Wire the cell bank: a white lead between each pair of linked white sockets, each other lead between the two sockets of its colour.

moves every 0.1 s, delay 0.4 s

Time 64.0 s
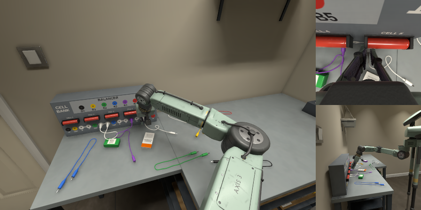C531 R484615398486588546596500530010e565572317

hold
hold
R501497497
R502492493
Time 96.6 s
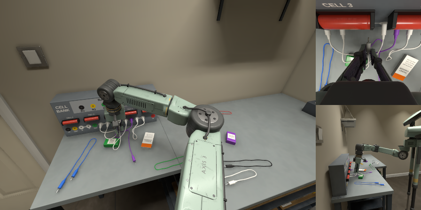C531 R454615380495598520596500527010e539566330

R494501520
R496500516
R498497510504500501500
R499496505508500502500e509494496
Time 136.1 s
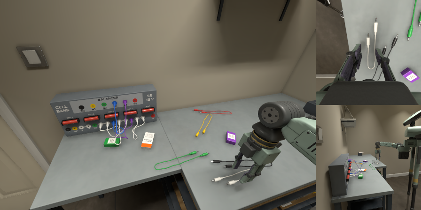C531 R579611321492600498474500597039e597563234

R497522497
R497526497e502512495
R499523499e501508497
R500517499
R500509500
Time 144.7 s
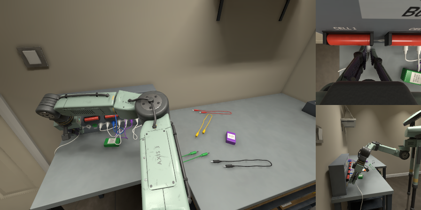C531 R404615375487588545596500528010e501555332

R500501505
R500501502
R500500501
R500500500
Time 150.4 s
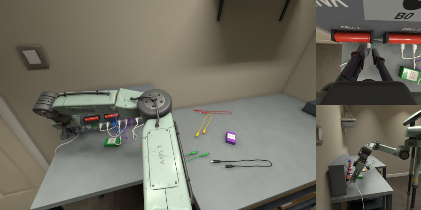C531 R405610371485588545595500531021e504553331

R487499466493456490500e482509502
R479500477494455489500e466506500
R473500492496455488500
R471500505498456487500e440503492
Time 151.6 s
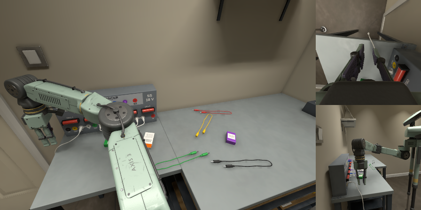C531 R386607354499600498455501590029e469562324

R500500500
hold
R500502500500500500496
R500508500
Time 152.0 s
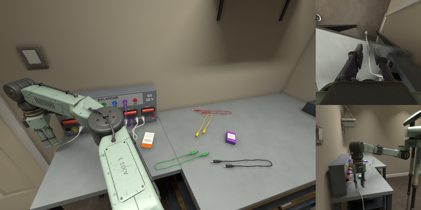C531 R385611356500600500449501586031e468564324

R500516500
R499523500
R499525500
R499522500
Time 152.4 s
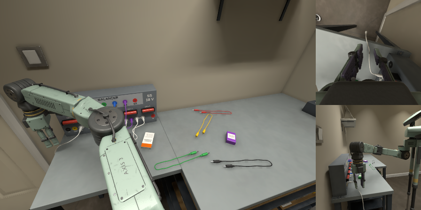C531 R385611356500600500449500586029e469564325

R500516500e503505502
R500508499
hold
hold
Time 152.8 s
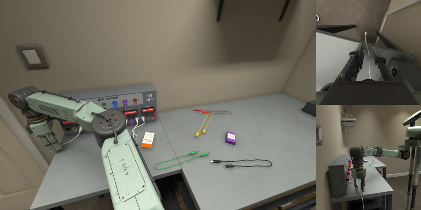C531 R385620356500600500449500586027e469569326

R499500500500500500474
hold
R500500500
hold
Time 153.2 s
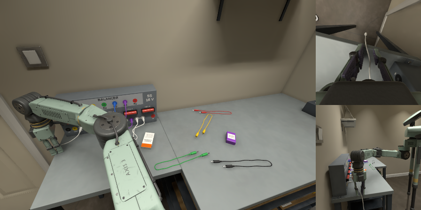C531 R385624356500600500449500586027e470570326

hold
hold
hold
hold
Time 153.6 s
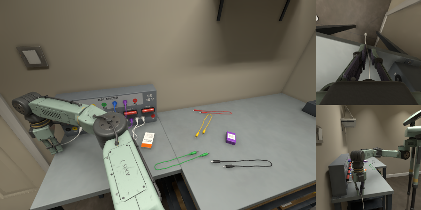C531 R385624356500600500449500586005e470570326

R501498500
R503493499500499500500
R507486498500497500500
R511479497500496500500
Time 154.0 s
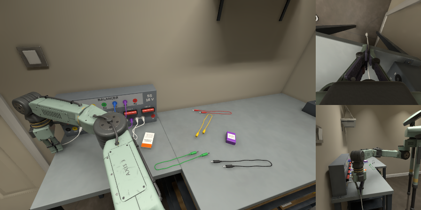C531 R385624356500600500449500586002e470570326

R515476497500496500500
R518475497500495500500
R520477498500495500500e521484504
R521478499499495500500e520485504
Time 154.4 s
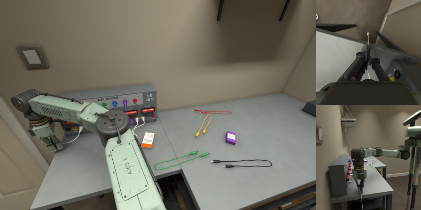C531 R388619355500600500446500584002e473568328

R523480501499495499500
R525484503499494499500
R527489504500493500500
R528492506500492500500
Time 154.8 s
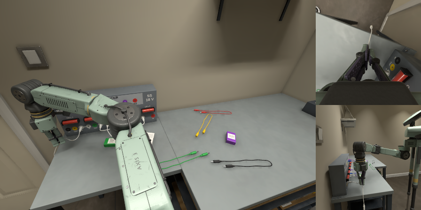C531 R396609354500600500440499580002e482562330

R529494508500491500500
R528497509499491499500e525497502
R528501510500491499500
R525505512500490500500
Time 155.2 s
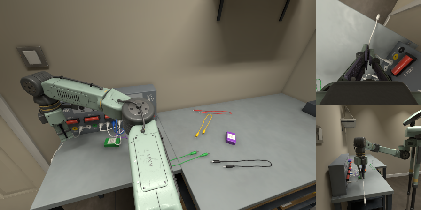C531 R406604356500600500433499575002e490560331

R523509513500490500500
R522511514499489499500
R520511513500490499500
R516509511500492500500
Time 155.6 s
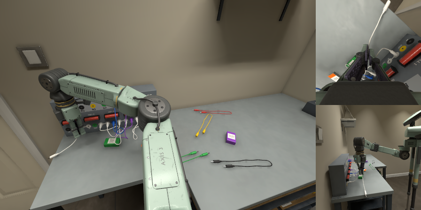C531 R417603360500600500424500565002e501559333

R512506508500494500500
R507503505
hold
hold
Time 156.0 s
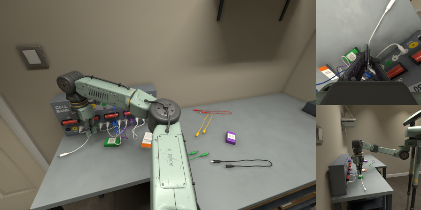C531 R427608366500600500414500552002e510563335

hold
R500499500500500500518
hold
hold
hold
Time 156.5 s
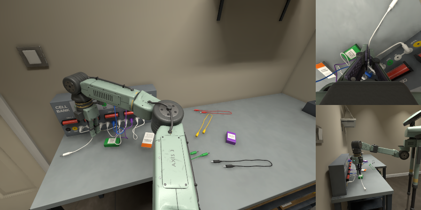C531 R429609367500600500413500549002e511564335

hold
hold
R500498499
R500492499e501493498
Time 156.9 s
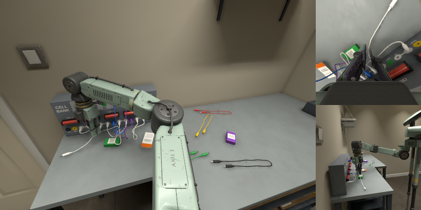C531 R429608367500600500413500549019e511564335

R497486496500501501500
R487483491499505501503
R474485485498510501500
R463490481497514502500
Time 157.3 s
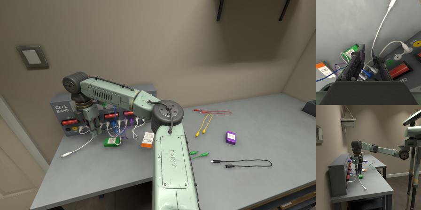C531 R429608367500600500413500549020e511563334

R457496478497517503500e468496497
R456500478497517503500e468498496
R460505480498515502515e472501496
R473514486498510502500
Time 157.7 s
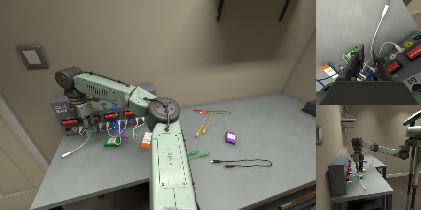C531 R423602364499600499417500556023e506560334

R486521493499506502500
R495521498
R498516499
R500508500
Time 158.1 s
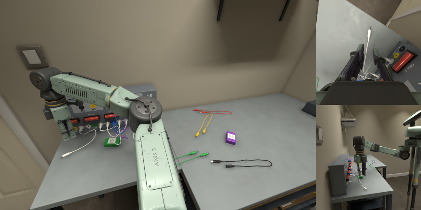C531 R406601354495600495432500574026e493560332

hold
hold
R501508499500501500484
R502516498500502500500
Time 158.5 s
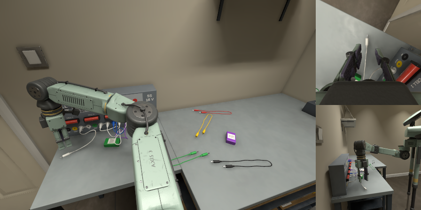C531 R402609352493600494436500577038e492565333

R502525497500503500500e506509503
R502527497500503500500e506510503
R502525497e506509502
R501519499e502509502
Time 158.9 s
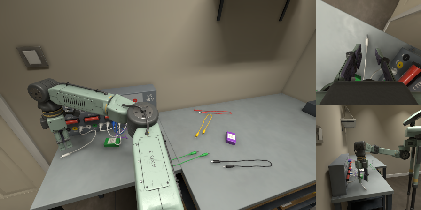C531 R402612352493600495437500578037e493567334

R500510500
hold
hold
R500501500500500500478
